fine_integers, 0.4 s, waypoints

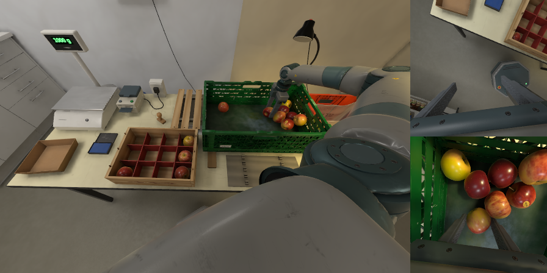R 476 -702 65, 0 0 -100, -87 50 0, 69. L 353 452 349, 0 0 -100, 0 -100 0, 128. Base. Head -29 55. Camera 117 -36 683, 51 -28 -82, -48 -88 0
47558,-70249,6539,15746,-27159,-38,6938,35337,45160,34917,-31400,-8,36,12800,0,0,0,-5025,9520

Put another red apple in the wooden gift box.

47534,-70257,7731,15747,-27158,-37,6224,35339,45158,34919,-31415,-7,33,12800,5,-5,-2,-5025,9500
